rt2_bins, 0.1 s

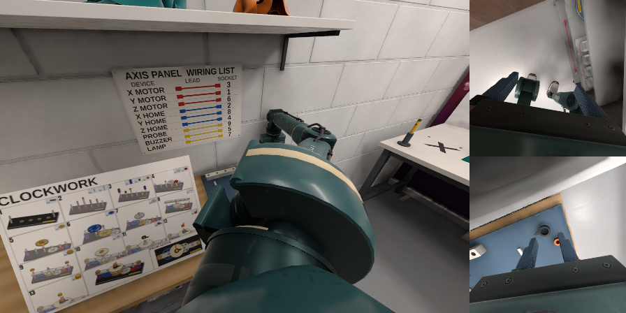R 97 -791 844, 0 0 -100, -85 -53 0, 40. L 292 112 665, 10 -6 -99, 13 -99 7, 110. Base. Head -72 34. Camera 56 -84 1311, 25 -79 -57, -95 -31 0

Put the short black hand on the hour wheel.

0 130 129 122 128 128 128 162 128 128 128 128 128 128 0 128 128 128 128 128
